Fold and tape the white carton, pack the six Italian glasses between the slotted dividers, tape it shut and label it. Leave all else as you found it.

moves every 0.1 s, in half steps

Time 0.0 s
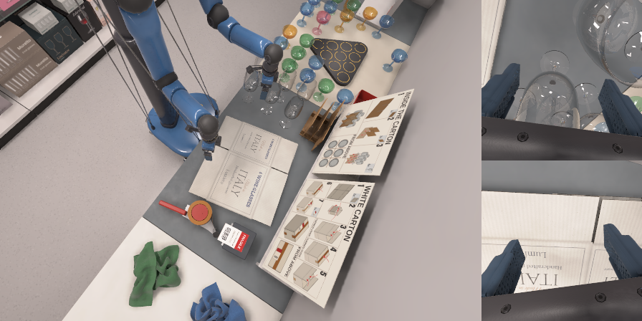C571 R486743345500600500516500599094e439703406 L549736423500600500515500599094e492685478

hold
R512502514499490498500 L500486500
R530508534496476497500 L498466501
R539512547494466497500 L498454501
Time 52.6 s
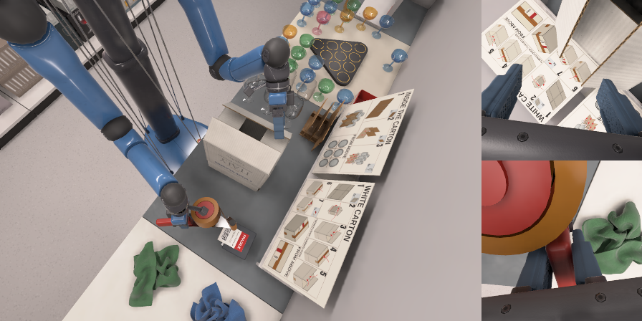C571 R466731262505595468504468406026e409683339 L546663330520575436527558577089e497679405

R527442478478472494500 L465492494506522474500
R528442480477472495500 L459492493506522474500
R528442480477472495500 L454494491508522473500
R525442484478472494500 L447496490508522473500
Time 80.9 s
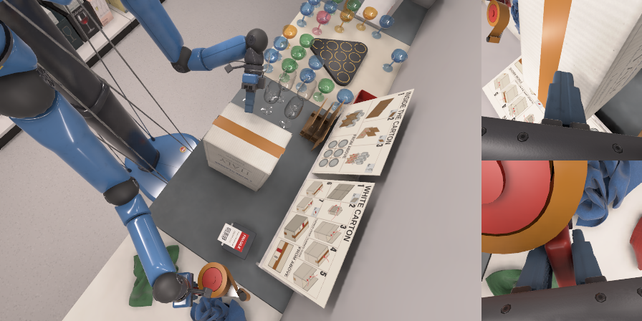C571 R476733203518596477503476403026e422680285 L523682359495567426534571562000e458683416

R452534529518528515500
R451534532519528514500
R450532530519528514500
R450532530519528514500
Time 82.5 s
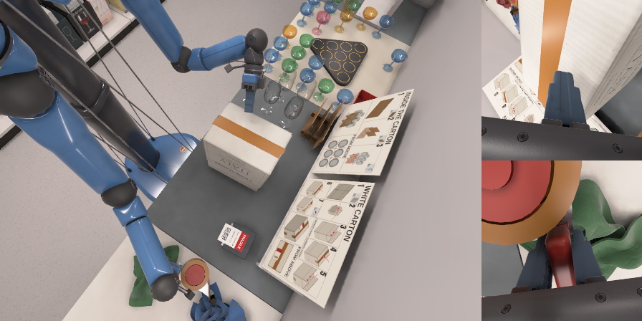C571 R453750217488599505461500408026e421680283 L523682359495567426534571562000e458683416

B498509500
B496519500
B493529500
B491538501
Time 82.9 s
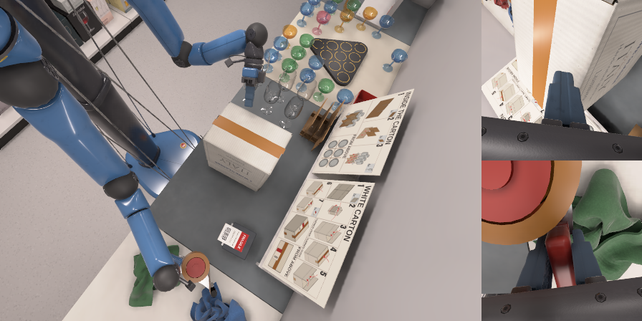C571 R453750226488599506461500408026e421680291 L523683367495568427534570562000e459683424

B490544501
B489548500
B488551500
R501498497 B488551500
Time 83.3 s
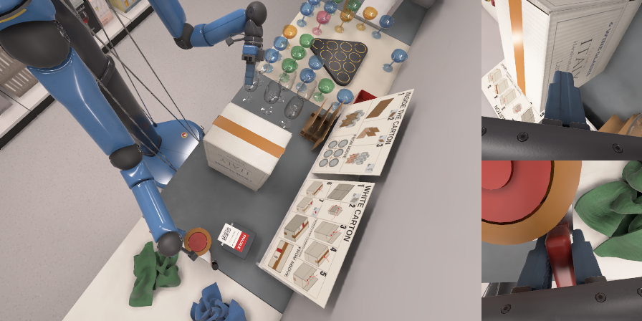C571 R454749250488599505462500408026e422680313 L524682392495567426534571562000e459683446

B488549500
B489546500
B490541500
B492534500
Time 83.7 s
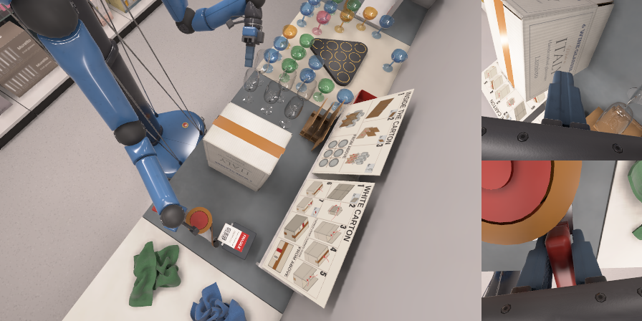C571 R454749270488599505462500408026e422680334 L524682412495567426534571562000e459683467

B494525500
B497515500
hold
hold
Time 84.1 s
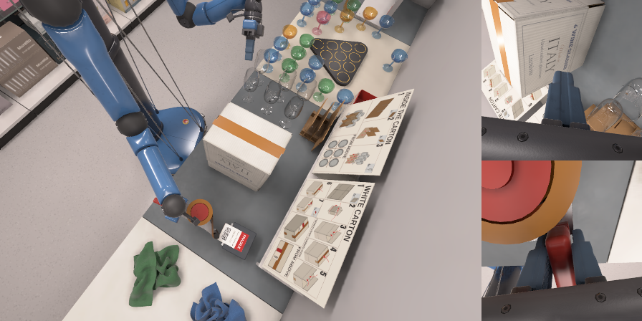C571 R454749276488599505462499408026e422680341 L524682418495567426534571562000e459683474

R499502494501500497500
hold
hold
R501492506
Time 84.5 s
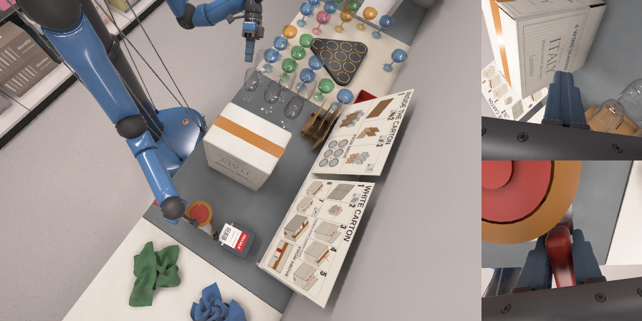C571 R454750275488599505462500408026e422680341 L524682417495567426534571562000e459683474

hold
hold
hold
hold
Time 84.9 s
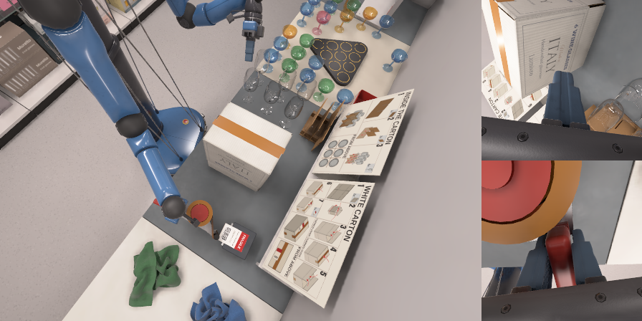C571 R454750275488599505462500408026e422680341 L524682417495567426534571562000e459683474

R503536496494500485500
R506572494489500472500
R507580496490500474500
R508572493492500482500
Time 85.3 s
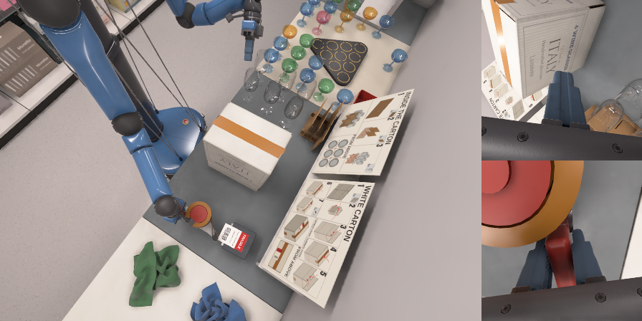C571 R454764274505600498461500408026e418682344 L523682418495567426534571562000e459683474

R508560493497498490500
R507546496501498497524
R507522496
R504504500
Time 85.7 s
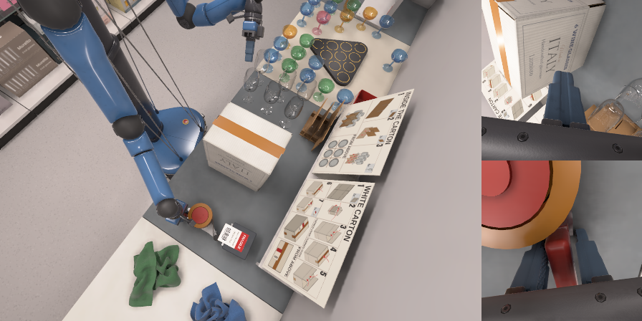C571 R456772273508600497462500408041e419680341 L524682417495567426534571562000e459683474

hold
hold
hold
hold
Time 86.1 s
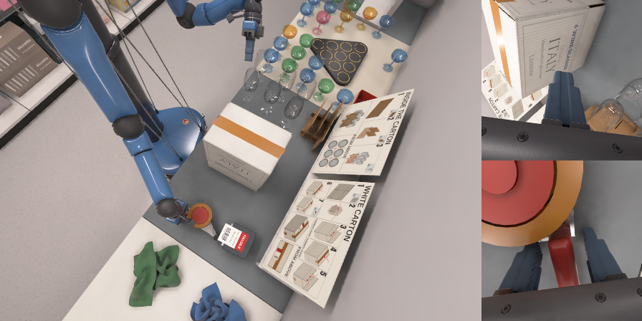C571 R455772274508600497462500408050e419680341 L524682417495567426534571562000e459683474

hold
hold
hold
hold
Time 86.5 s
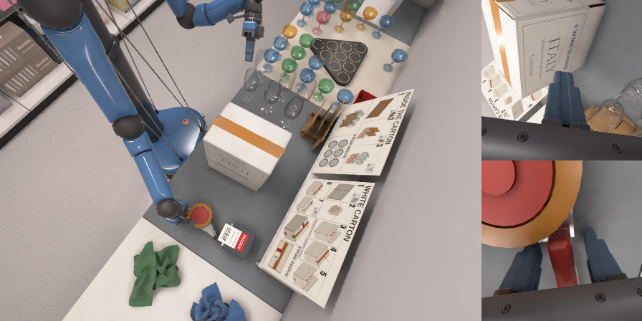C571 R455772274508600497462501408050e419680341 L524682417495567426534571562000e459683474

R500454500 L498496501
R502410499497498499500 L500492500499500498500
R512406500493490495500 L500492500
R524422503490482490500 L499492503499500498500
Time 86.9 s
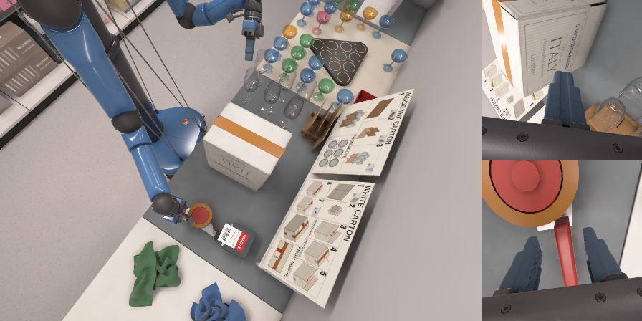C571 R457755273511599494467498406050e416683347 L524681417496567426535571562000e459683474

R534444500487476484500 L500492500498500496500
R537462498484472484500 L502492499
R538468499483472482500 L500492500499500498500
R538468502483472482507 L500492500
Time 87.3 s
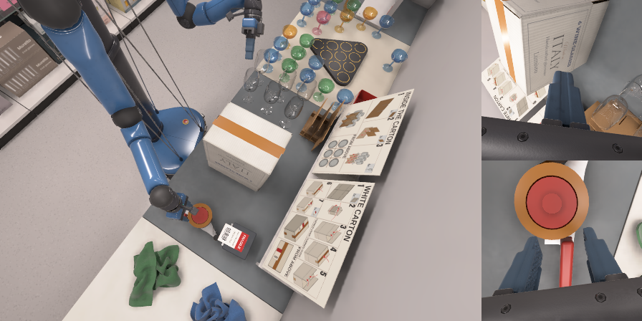C571 R465747273526596486486489402050e414685352 L524679417497566425536571561000e460683474

R539464504481472483500 L500492500497500499500
R540460506481474483513 L500492500
R538458507483474482500 L498492501499500498500
R539458508483472482509 L500492500498500496500
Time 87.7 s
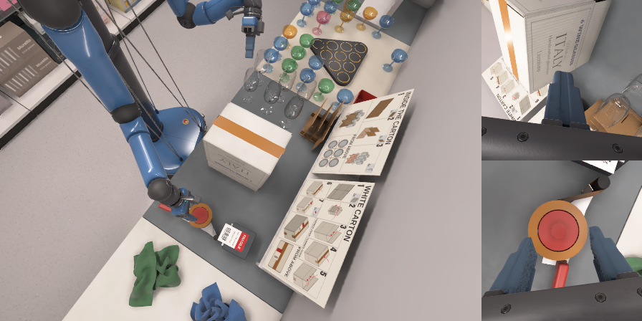C571 R474738275541589480504476403066e412686357 L524678417498565424537571560000e460683474

R539454508481472483500 L500494500
R538454511480474484500 L500492500499500498500
R539452513481474483500 L500492500
R538450515481472483500 L500492500499498498500
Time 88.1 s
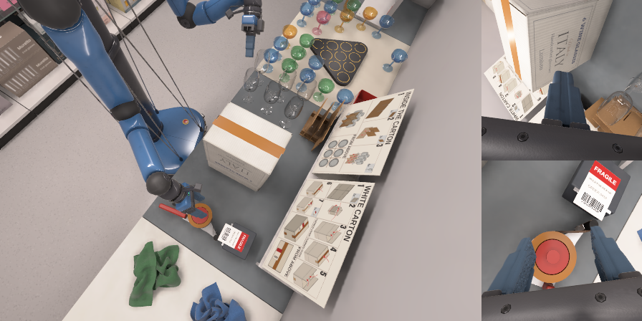C571 R483727277557579478520461410066e411687360 L524676417499565424538571560000e460683474

R538450515480472484500 L500492500
R536450516480474484500 L500492500499500498500
R537448518481474483500 L500492500498500496500
R537448521481474483500 L500492500
